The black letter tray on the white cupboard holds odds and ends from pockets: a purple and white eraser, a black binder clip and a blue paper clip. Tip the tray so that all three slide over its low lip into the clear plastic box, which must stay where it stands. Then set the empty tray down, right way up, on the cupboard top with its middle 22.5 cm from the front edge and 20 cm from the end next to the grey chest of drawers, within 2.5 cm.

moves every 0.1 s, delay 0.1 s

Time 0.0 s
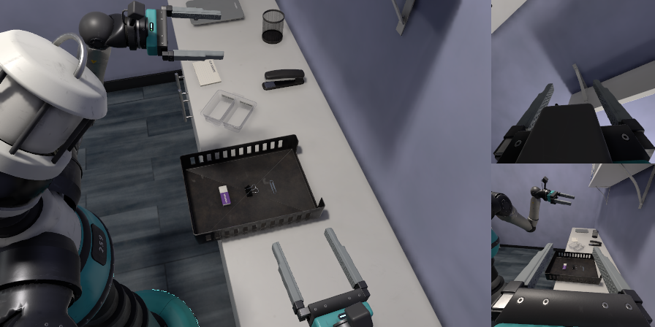C554 R526644317469510595595505530080e488672241 L490622420598514515491462592080e400673414

hold
L508502502501501500500
L520504505503502501500
L525509505507505502500
L522515504511508503500
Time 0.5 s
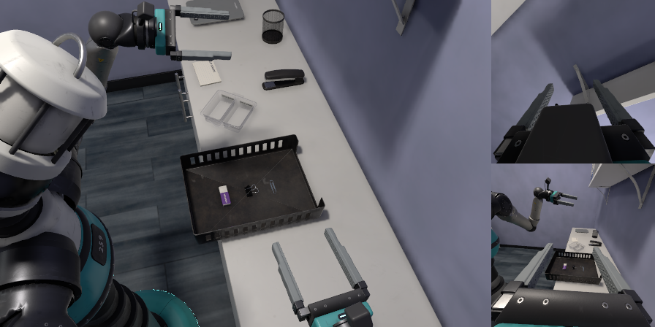C554 R526644317469510595595505530080e488672241 L496624422598515512495457590080e401671415

L517522503515510504500
L513526502518513505500
L510529501520514506500
L507530500521515506500
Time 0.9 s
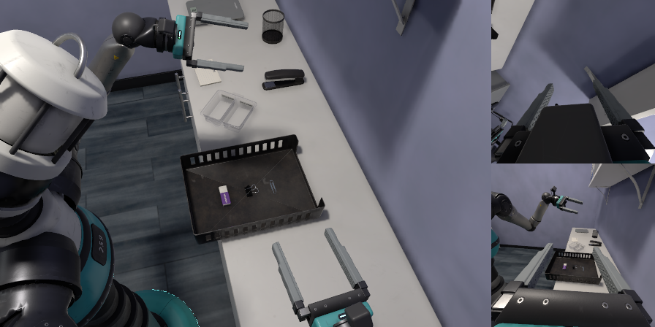C554 R526644317469510595595505530080e488672241 L503634423598521499514436576080e399671415

L504530499521515506500
L501530499521515506500
L500531499522515506500
L499531499522515506500
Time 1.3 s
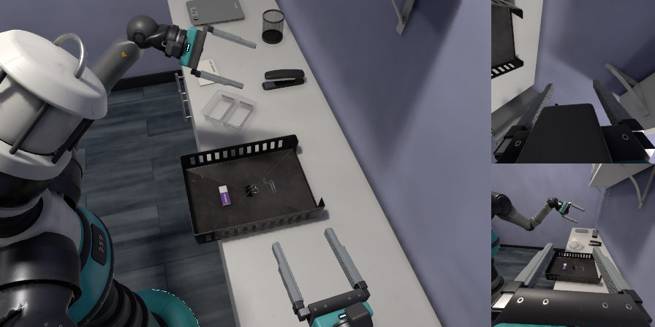C554 R526644317469510595595505530080e488672241 L504648422594532486534419547080e397670415

L498531499521514506500
L497531500521514506500
L498531501521515506500
L498531501521515507500
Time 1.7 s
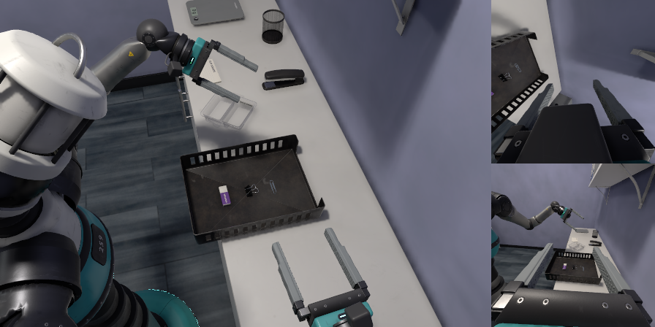C554 R526644317469510595595505530080e488672241 L503659422588544480547413516080e396669416

L498531500521514507500
L498531501522514506500
L499531502521515506500
L500531502521515506500
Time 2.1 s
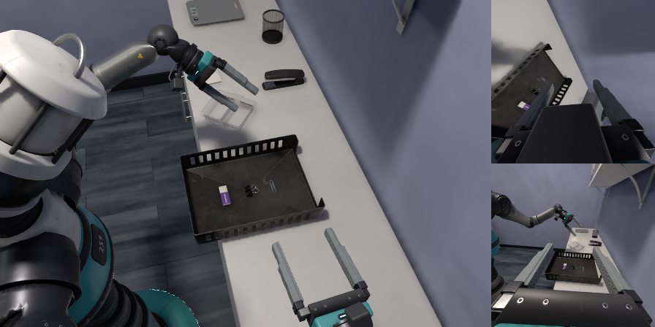C554 R526644317469510595595505530080e488672241 L502675423576561478555421473080e396664419

L500530502521514506500
L500530503521514506500
L501531504521515506500
L502531504521515506500
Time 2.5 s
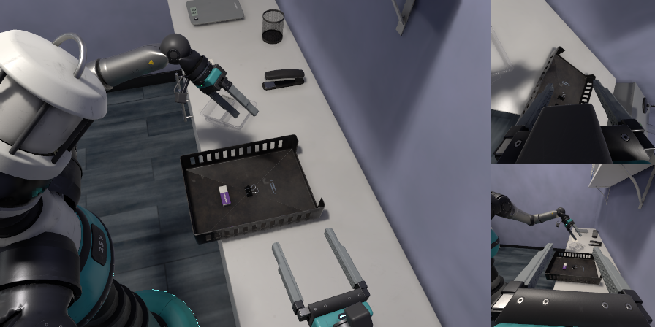C554 R526644317469510595595505530080e488672241 L503688424566573484552440439080e398659422

L503530504521514506500
L503529505521514506500
L503530505521514506500
L504529505521514506500
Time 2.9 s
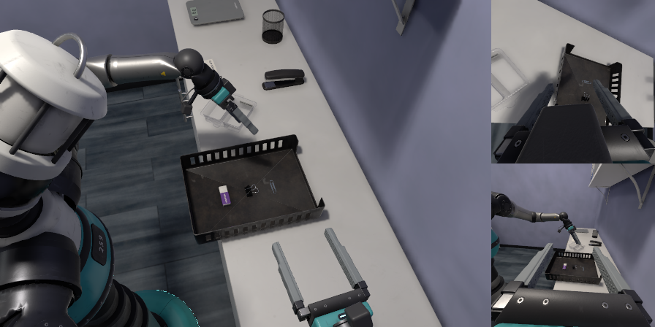C554 R526644317469510595595505530080e488672241 L504701426556583495540468414080e403654425

L504526505519513505500
L504522504516511505500
L502517503512508504500
L502510502508505502500
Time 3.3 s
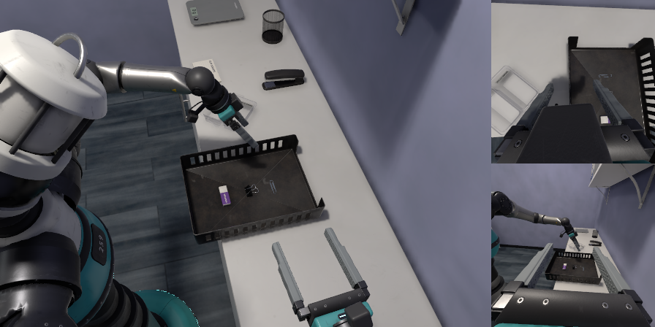C554 R526644317469510595595505530080e488672241 L505710427550586506527491404080e407656425

L501505501
L500502500
L500501500500500500500
hold
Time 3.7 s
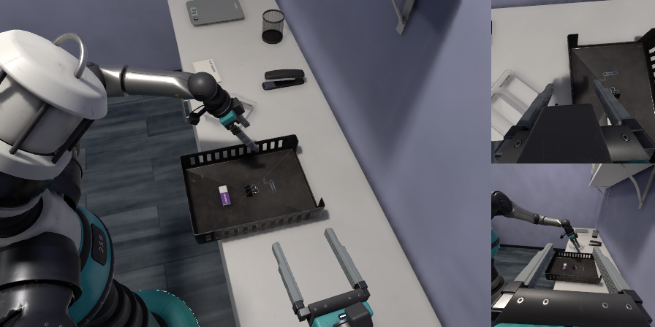C554 R526644317469510595595505530080e488672241 L506712427550586509524496403080e408658424

L500500500500500500460
L500504500500500500460
L500511501500500500460
L501521502500500500460
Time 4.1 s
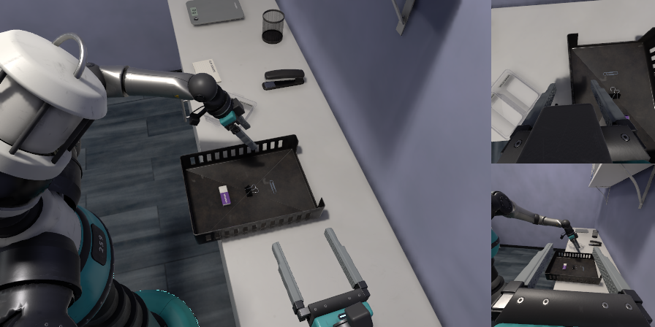C554 R526644317469510595595505530080e488672241 L506714428549586509524496403060e409659424

L502530502500500500460
L501534501500500500460
L501532500500500500460
L500525500500500500467e502515492
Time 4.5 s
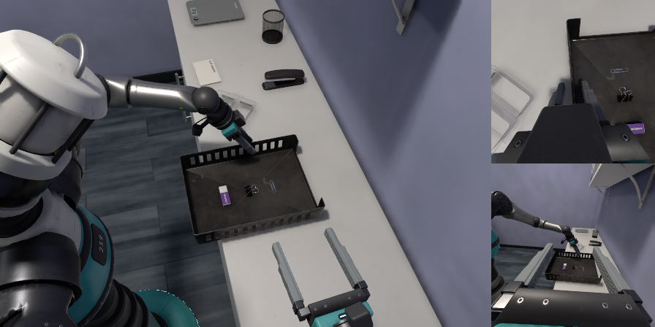C554 R526644317469510595595505530080e488672241 L506728428549587509524496403024e410665421

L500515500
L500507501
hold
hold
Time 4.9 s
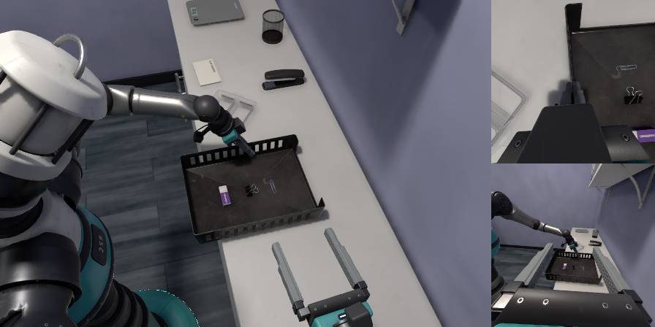C554 R526644317469510595595505530080e489672241 L506732428549586508524496403003e410668419

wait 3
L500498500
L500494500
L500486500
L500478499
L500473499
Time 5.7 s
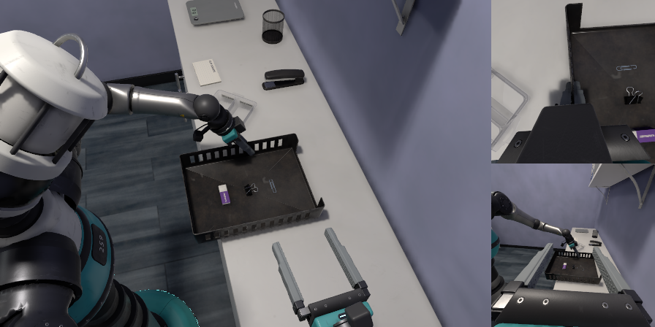C554 R526644317469510595595505530080e489673241 L506729428549586510524497403003e410667420

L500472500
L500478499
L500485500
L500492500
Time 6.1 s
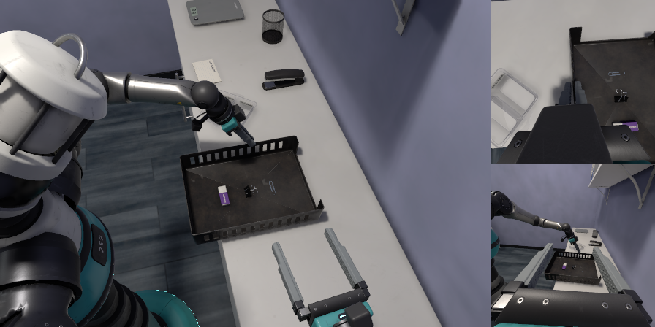C554 R526644317469510595595505530080e489672241 L506718428549586509524496403007e409660423

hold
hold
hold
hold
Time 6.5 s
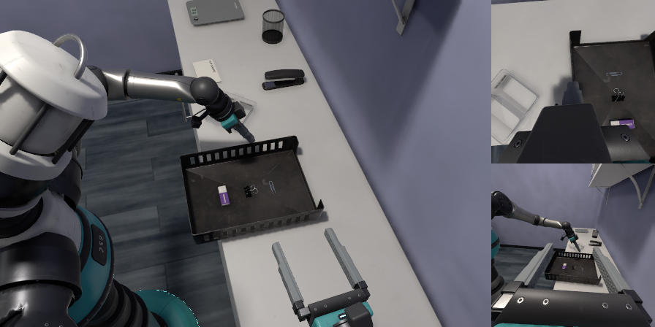C554 R526644317469510595595505530080e489673241 L507716428549586509524496403000e409660423

hold
hold
L500500500500500500536
hold
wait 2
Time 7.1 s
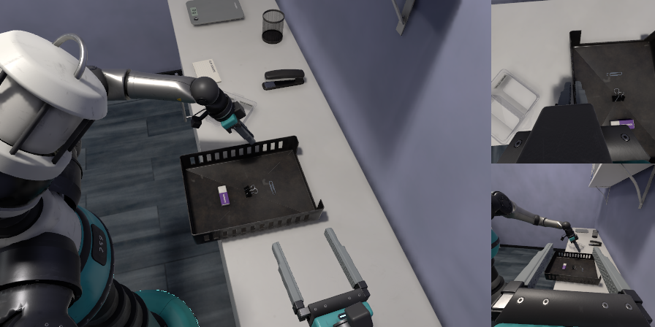C554 R526644317469510595595505530080e489673241 L507716428549587509524496403017e409660423

hold
hold
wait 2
L500501500
L500502499
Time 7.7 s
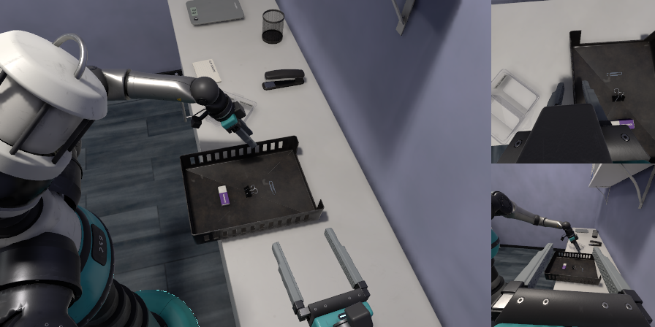C554 R526644317469510595595505530080e489673241 L507716428549586509524496403036e409660423

L501507499500501500500
L501513498
L501519499500501500500
L500525499
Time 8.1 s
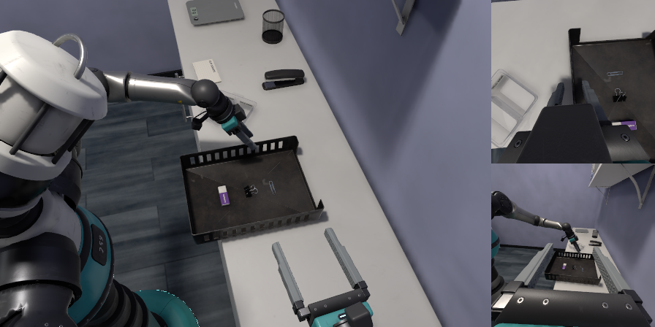C554 R526644317469510595595505530080e489673241 L507720428550586508523496403036e410663422

L500525500
L500521500
L500514500
L500509499
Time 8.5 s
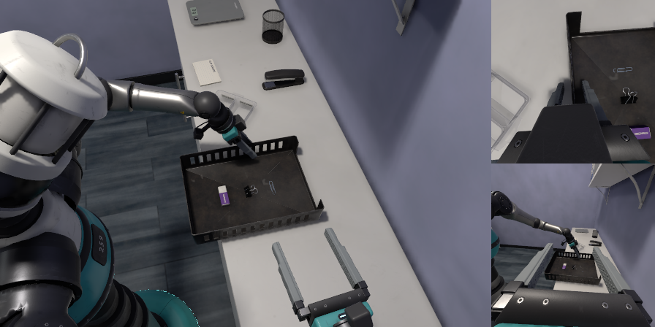C554 R526644317469510595595505530080e489673241 L507730428549587508523496403036e411667420

L500505500
hold
hold
hold
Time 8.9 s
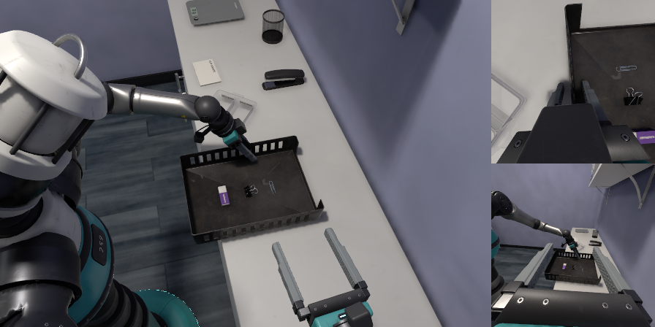C554 R526644317469510595595505530080e489672241 L507732427549587508523496403036e411667420

L500500500500500500464
hold
hold
hold
hold
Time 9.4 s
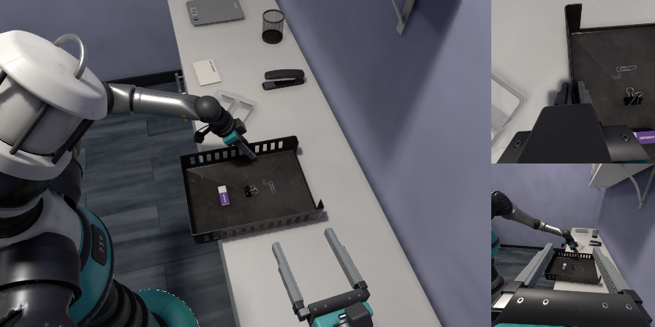C554 R526644317469510595595505530080e489673241 L507732427549587508523496403010e411667420

hold
hold
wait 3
L500498500
L500494500
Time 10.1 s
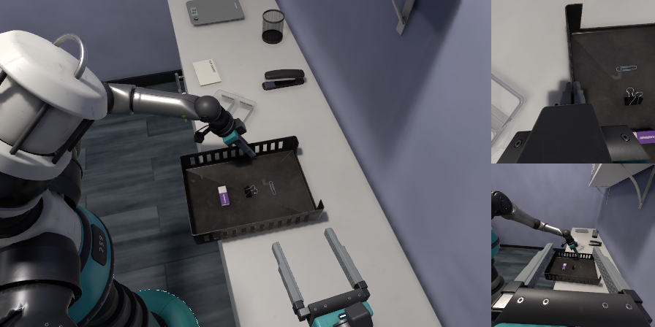C554 R526644317469510595595505530080e489673241 L507732427550587508523496403003e411667420

L500486500
L500478500
L500473499
L500472499499500500500e498490505
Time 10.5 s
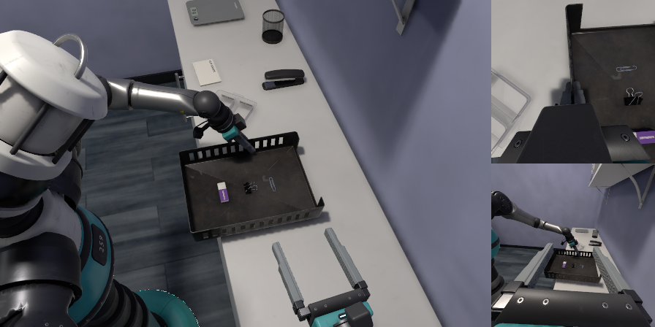C554 R526644317469510595595505530080e489673241 L507725428549586509523497403003e410665421

L500475499e499492504
L500483499e500492504
L500490500
hold
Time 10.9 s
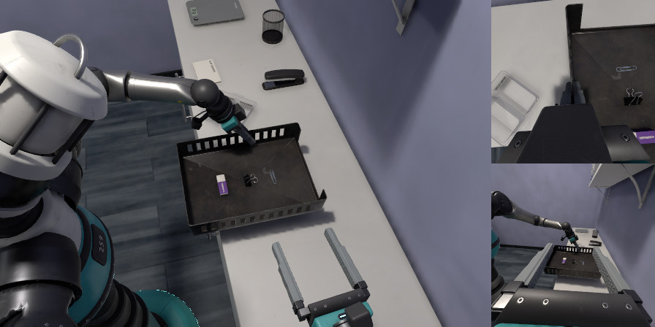C554 R526644317469510595595505530080e489673241 L507716428550586509523498403003e410660423

L500499500498500500500
hold
L500499499497500500500
hold
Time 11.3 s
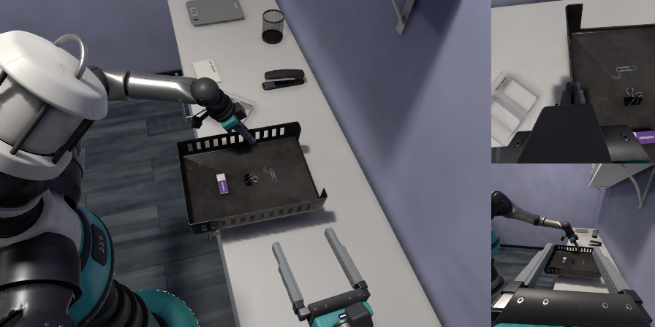C554 R526644317469510595595505530080e489673241 L507716428550586509522497403003e410660423

hold
hold
L498499499498498500500
L495499499498496500500
L491499499498492500500
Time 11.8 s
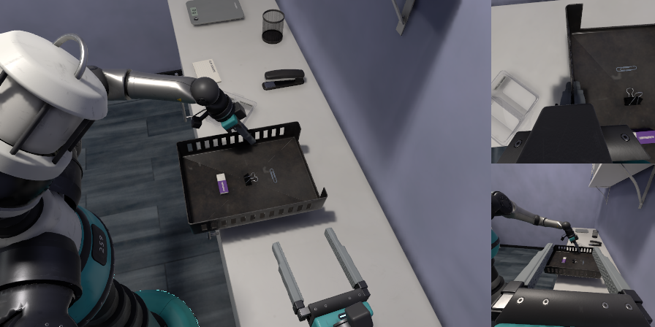C554 R526644317469510595595505530080e489673241 L506716428550586509525496403003e409660424

L488499498498488500500
L483499497498484501500
L479499497498481501500e489501498
L477499497498480500500
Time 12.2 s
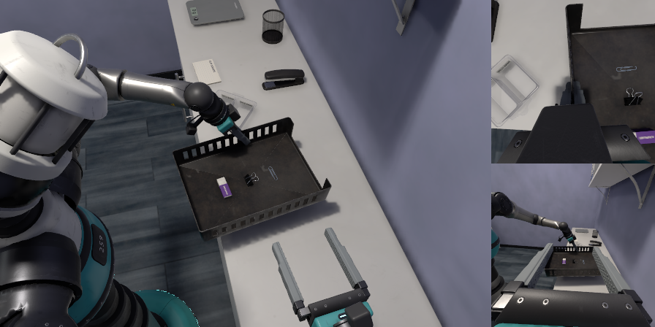C554 R526644317469510595595505530080e489673241 L500716427547587519544496410003e405659423

L477499497498479500500
L477498497498478500500
L477498496498478500500
L476499496499479500500e496512492
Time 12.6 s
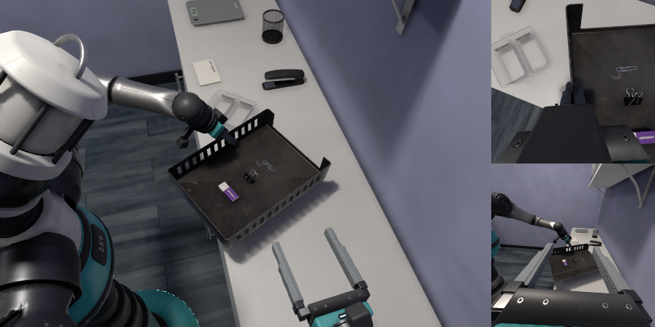C554 R526644317469510595595505530080e489673241 L490716426538587532571495429003e401661422

L476499496499479500500e496514491
L476500496498478500500e496512492
L476499496498478499500e498508494
L476499496499478499500e499502499
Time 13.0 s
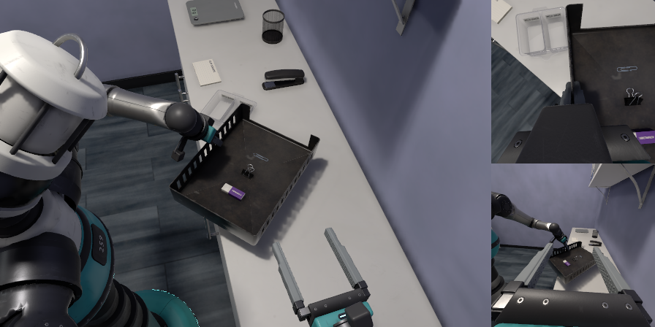C554 R526644317469510595595505530080e488672241 L480716425525587543590496456003e400667418

L475499495499478500500e501494504
L476497496498479500500e503488507
L476495495497479500500e502485508
L476495495496478500500e502483509
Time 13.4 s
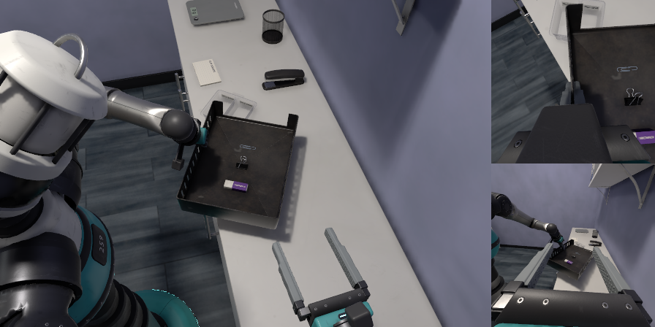C554 R526644317469510595595505530080e489673241 L469715423509587548599497487003e401664421

L477494496496479499500e501481508
L481492497495482499500e499476510
L485490497493486500500e498472511
L490488499492491500500e494470510
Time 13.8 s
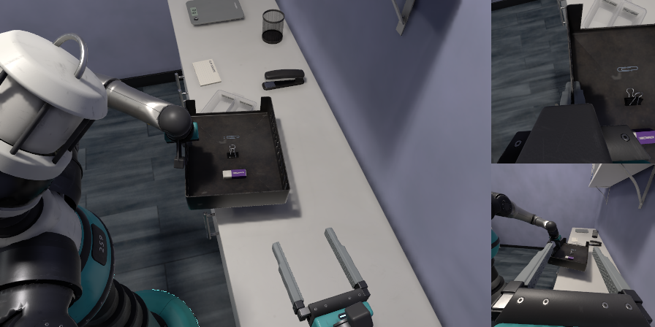C554 R526644317469510595595505530080e488673241 L460713422495590544599498514003e402657423

L493487501491495499500e492472506
L498485502489498498500e489471505
L501484503488499499500
L502483506488500499500
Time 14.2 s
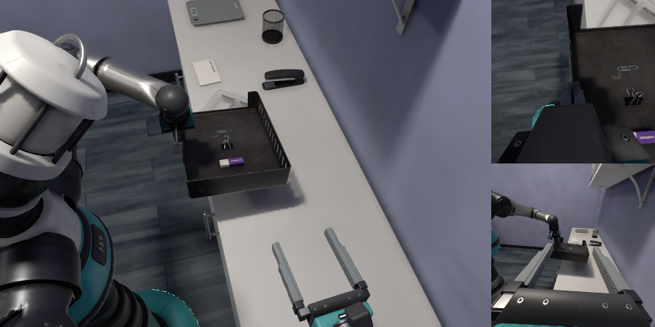C554 R526644317469510595595505530080e489673241 L456707422491596527597503523003e398644427

L501485506489500498500e490512494
L500493503495500498500e494500498
L501501499502500498500e499493501
L502506496506500499500e503491503
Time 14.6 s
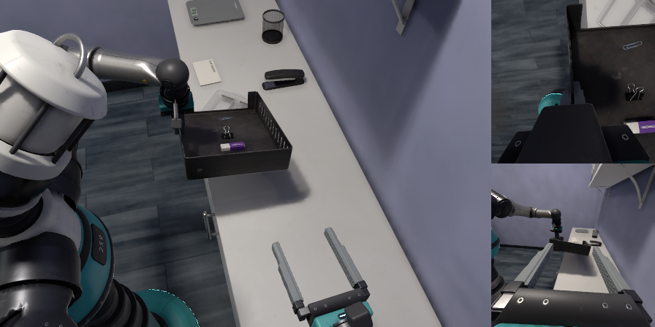C554 R526644317469510595595505530080e489673241 L456703424491598516597505523003e396644426

L502506496507500498500
L502503498
hold
L501499499500500498500
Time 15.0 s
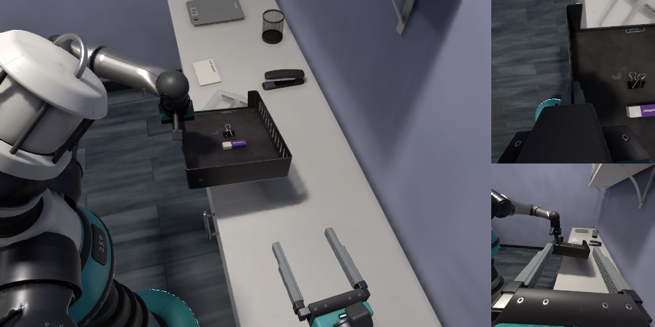C554 R526644317469510595595505530080e488672241 L457705423491597524597503523003e397642427

hold
hold
L501500500500500498500
hold
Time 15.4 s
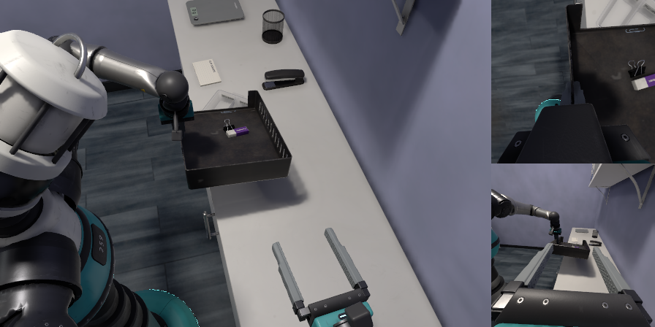C554 R526644317469510595595505530080e488672241 L457705423491597524597503523003e397642427

L501497500
L501494501497500498500
L501493502495500498500
L500494502496500498500
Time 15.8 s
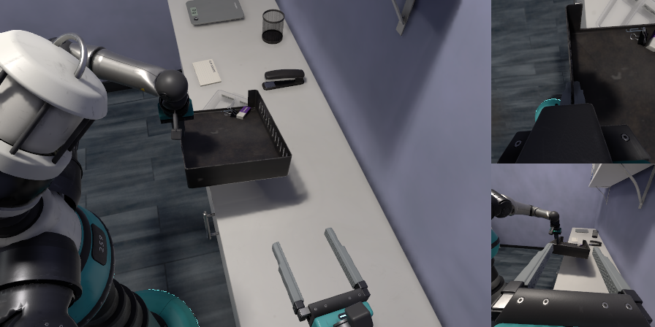C554 R526644317469510595595505530080e488672241 L457704423492597522597503523003e396644426

L501495502497500498500
L501495502497500499500
L501495502497500499500
L501495502497500498500
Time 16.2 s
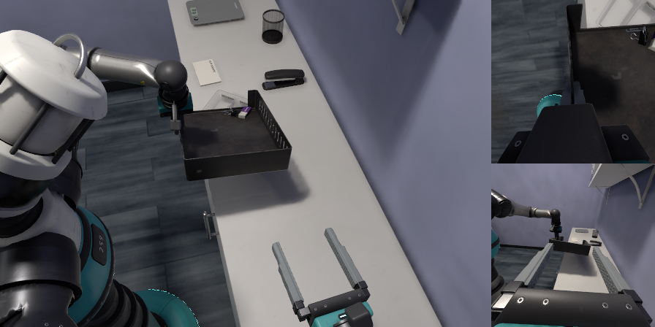C554 R526644317469510595595505530080e488672241 L456702424492598516597504523003e395646425

L502495501497499498500
L504495499496498498500
L509495498495495497500
L514493496493492495500
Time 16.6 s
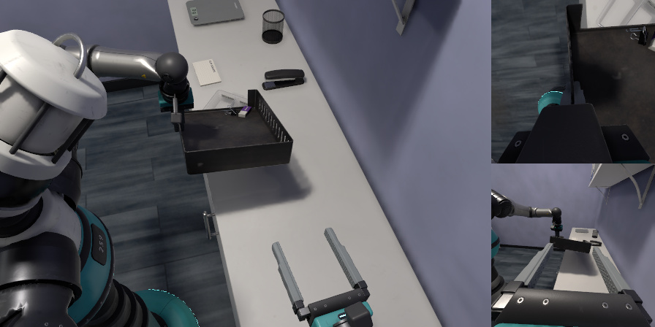C554 R526644317469510595595505530080e488672241 L457700424492599510597505525003e395645426

L518490495490489493500
L520489495488487492500
L521489496487485491500
L521490497488485490500
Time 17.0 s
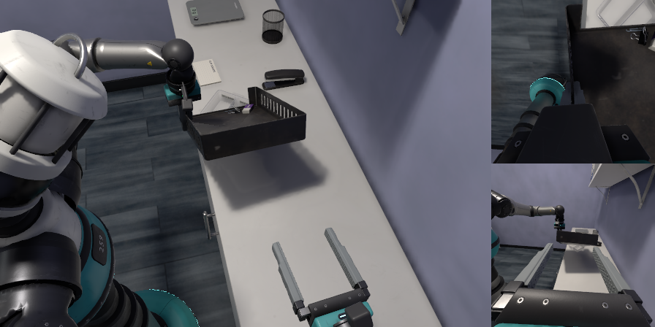C554 R526644317469510595595505530080e488672241 L465697422500600493591503541003e398644427

L521490498488484490500
L520490499489484489500
L519491499490485488500
L517492500490485488500
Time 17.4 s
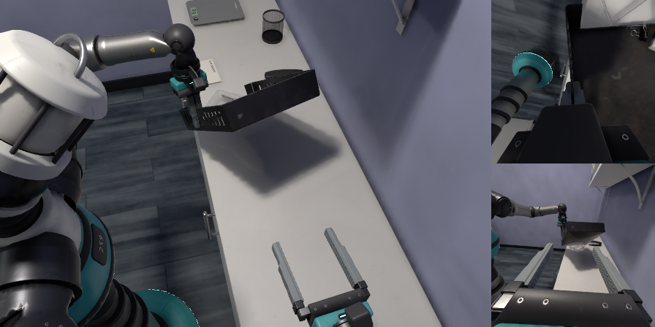C554 R526644317469510595595505530080e488672241 L472693422514597479581501559003e398647426

L516492500490485488500
L515493500491484487500
L513493500493485487500
L512494500493486488500
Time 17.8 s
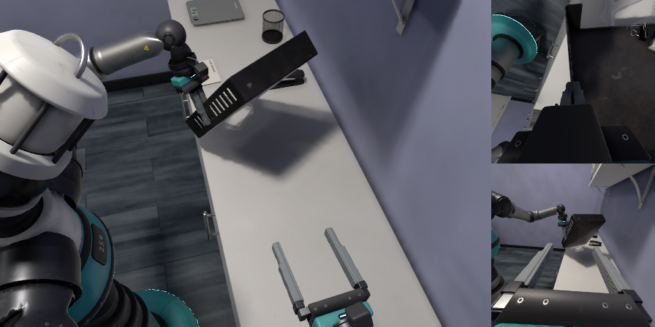C554 R526644317469510595595505530080e488672241 L479690422536588470565499576003e395656422

L510496501495488490500e492515490
L507497501497491492500e493511492
L503498500499495495500e496507494
hold
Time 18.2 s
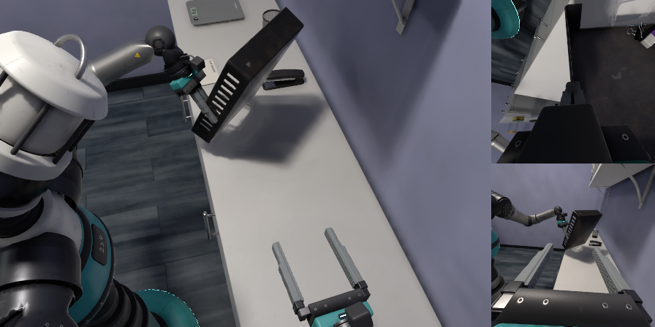C554 R526644317469510595595505530080e489673241 L483689422554579471549499587003e391664417

hold
L500499500
hold
L499498500501500498500
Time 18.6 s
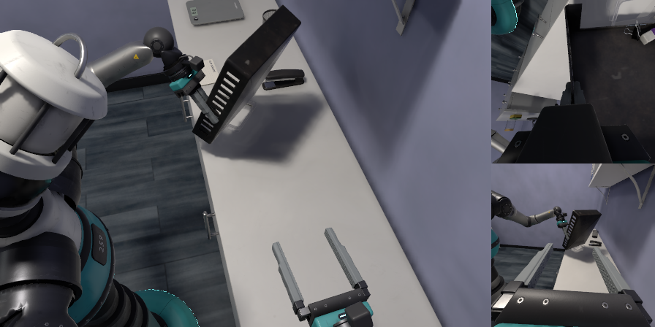C554 R526644317469510595595505530080e488672241 L483689422554579471548499588003e391664417

L498498499500500497500
L495498498499500495500
L492498498498500493500
L489498501496500491500
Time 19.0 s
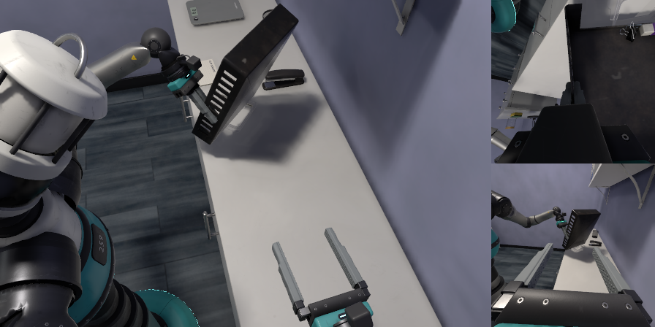C554 R526644317469510595595505530080e488672241 L482688421557577470548499588003e390666415

L488498505495500489500
L487498507494500488500
L486498508494500488500
L487499508494500488500
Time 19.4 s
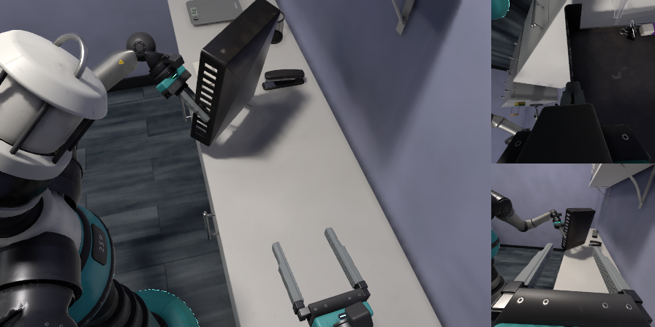C554 R526644317469510595595505530080e488672241 L477688423567565464548499588003e386673408

L487500508495501488500
L487500508495501488500
L487500509494500488500
L487499509494500488500
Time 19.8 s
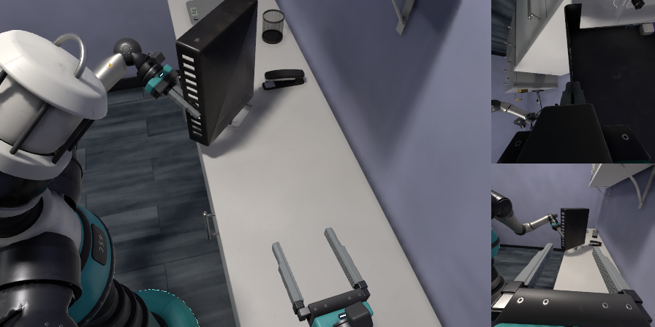C554 R526644317469510595595505530080e488672241 L470688427578547457548500587003e384680401

L487497509494500488500
L487497508494500488500
L487497507495500488500
L490498506496500490500
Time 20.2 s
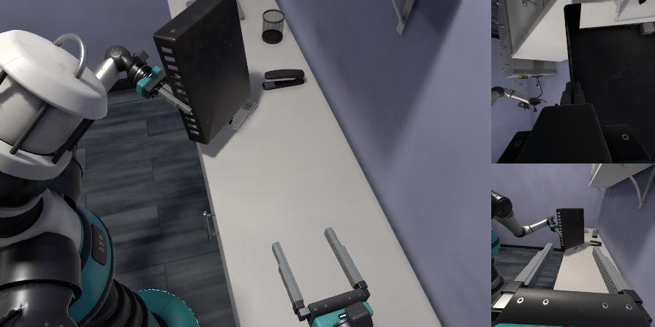C554 R526644317469510595595505530080e488672241 L465688430584528453548501588003e386683398

L493499504498500493500
L496499502499500496500
hold
hold
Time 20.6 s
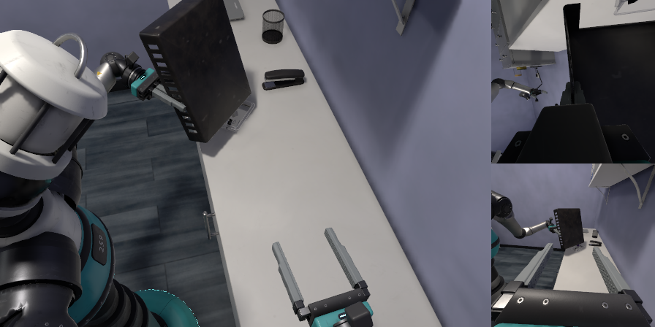C554 R526644317469510595595505530080e488672241 L462688432586519453548501588003e386683398

hold
hold
hold
L502495498502502501500
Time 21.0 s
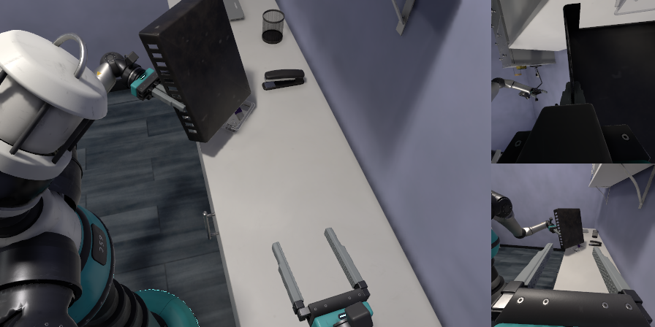C554 R526644317469510595595505530080e488672241 L462687432586519453548501588003e386683398

L505490494503505503500
L510488489506509506500
L515489484508513508500
L520491480511517510500
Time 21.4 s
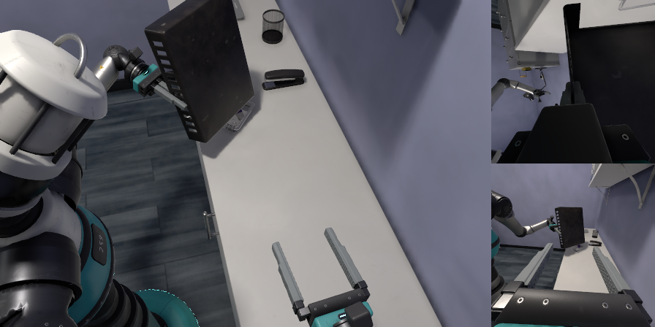C554 R526644317469510595595505530080e488672241 L465684428579528445557501582003e388679404

L522495477513519511500
L523498476514520510500
L523501477515521509500
L523501478516521508500e530473526
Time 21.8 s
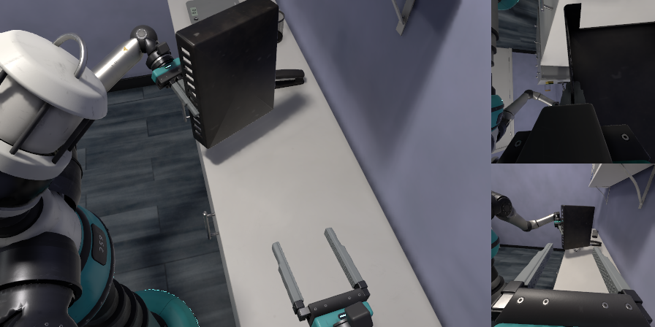C554 R526644317469510595595505530080e488672241 L475682419553551432578500562003e396668417

L523500479517520507500e532472523
L522500481516518504500e532475518
L521500483515517502500e534482512
L521502484515517501500e540493505
